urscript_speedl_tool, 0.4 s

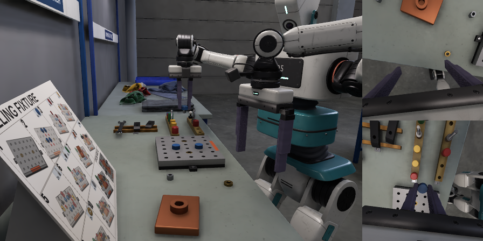R 17 229 1151, 0 100 1, 99 -1 13, 27. L 190 244 631, 0 100 0, -43 0 90, 128. Base. Camera 372, 0 25 97, 100 -2 0

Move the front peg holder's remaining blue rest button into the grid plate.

speedl(in_tool([-0.240, -0.080, 0.072, 0.00, 0.00, 0.00]), a=5) # right
rq_move(255) # right
speedl(in_tool([0.000, 0.000, 0.000, 0.00, 0.00, 0.00]), a=5) # left
rq_move(0) # left
set_base([0.000, 0.000, 0.000])
